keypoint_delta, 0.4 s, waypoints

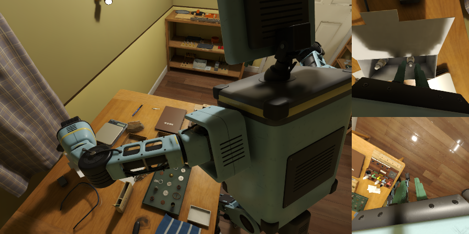R 398 509 890, 0 100 0, 89 0 45, 23. L -426 767 478, 0 100 -1, -47 0 88, 23. Base. Camera 843, 0 72 69, 100 0 0

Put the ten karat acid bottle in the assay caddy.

R500500500 L499516500501500501501500500 B500500500
